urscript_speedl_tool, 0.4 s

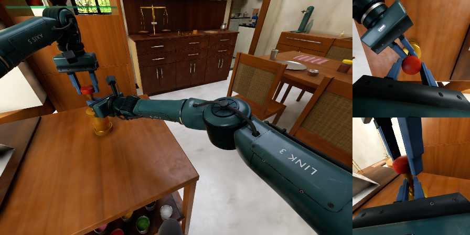R -322 293 483, -87 18 46, 46 0 89, 14. L -321 242 484, 0 100 -1, -97 0 -22, 46. Base. Camera 440, 0 61 79, 100 0 0

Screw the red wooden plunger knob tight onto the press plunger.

speedl(in_tool([0.000, 0.000, 0.000, 0.00, 0.00, 0.00]), a=5) # right
rq_move(254) # right
speedl(in_tool([0.000, 0.000, 0.000, 0.00, 0.00, 0.42]), a=5) # left
rq_move(170) # left
set_base([0.000, 0.000, 0.000])
